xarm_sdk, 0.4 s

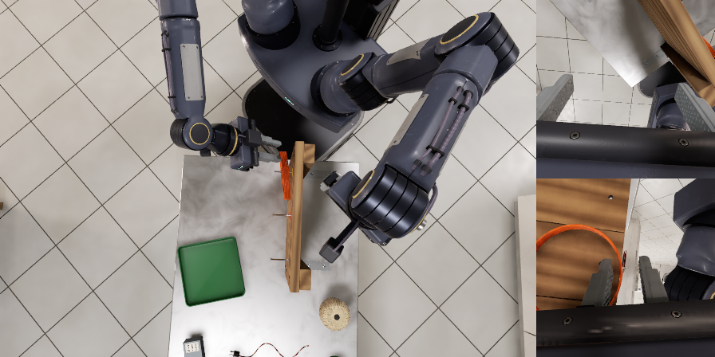R 346 179 1001, -55 55 -63, -59 -79 -17, 28. L 350 377 1188, 0 0 -100, 0 -100 0, 110. Camera 475 303 1847, -8 -10 -99, -74 67 -1
right.set_servo_cartesian([346.4, 178.5, 1000.9, -164.6, 48.9, -25.1])
right.set_gripper_position(216)
left.set_servo_cartesian([349.9, 376.9, 1188.1, 179.9, 0.1, 0.0])
left.set_gripper_position(850)

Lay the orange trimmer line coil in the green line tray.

right.set_servo_cartesian([338.8, 187.1, 997.8, -164.6, 48.9, -25.2])
left.set_servo_cartesian([350.1, 376.8, 1188.1, 179.9, 0.1, 0.0])
